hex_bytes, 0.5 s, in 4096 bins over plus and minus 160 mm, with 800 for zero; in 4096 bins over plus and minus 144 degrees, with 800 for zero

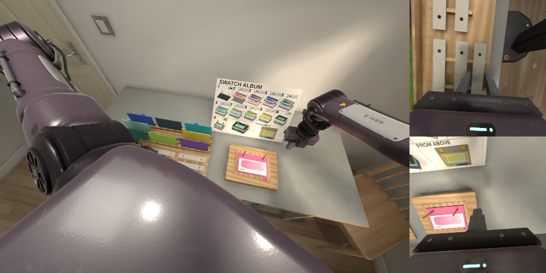R 385 600 314, 1 100 0, 98 -1 -21, 0. L -255 725 266, 25 97 -6, -21 0 -98, 33. Base. Head 39 58. Camera 753, 0 85 53, 100 0 0

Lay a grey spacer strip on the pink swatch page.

800800800800800800FFF809804810800800800FFF800800800800800
